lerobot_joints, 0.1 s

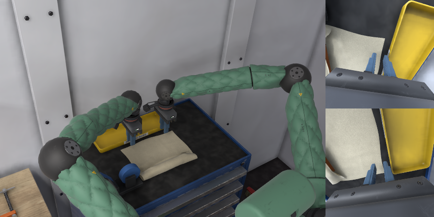R joints 127 28 -122 98 -60 75 146, 783 -82 41, 0 0 -100, 100 0 0, 21. L joints 131 25 -128 98 -55 71 144, 785 82 40, 0 0 -100, 100 0 0, 21. Torso joints 497. Base. Camera -259 606 1148, 66 -42 -62, -51 -86 4
{"right_j1.pos": 126.7, "right_j2.pos": 28.3, "right_j3.pos": -121.7, "right_j4.pos": 98.0, "right_j5.pos": -59.6, "right_j6.pos": 75.1, "right_j7.pos": 146.5, "right_grip.pos": 19, "left_j1.pos": 131.1, "left_j2.pos": 25.4, "left_j3.pos": -128.5, "left_j4.pos": 97.9, "left_j5.pos": -54.8, "left_j6.pos": 70.5, "left_j7.pos": 143.9, "left_grip.pos": 19, "t1.pos": 497.2, "forward.pos": 0.0, "left.pos": 0.0, "turn_left.pos": 0.0}

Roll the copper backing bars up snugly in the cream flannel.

{"right_j1.pos": 126.4, "right_j2.pos": 28.3, "right_j3.pos": -121.9, "right_j4.pos": 98.2, "right_j5.pos": -59.9, "right_j6.pos": 74.8, "right_j7.pos": 146.7, "right_grip.pos": 19, "left_j1.pos": 130.9, "left_j2.pos": 25.4, "left_j3.pos": -128.6, "left_j4.pos": 98.1, "left_j5.pos": -55.1, "left_j6.pos": 70.2, "left_j7.pos": 144.1, "left_grip.pos": 19, "t1.pos": 496.8, "forward.pos": 0.0, "left.pos": 0.0, "turn_left.pos": 0.0}
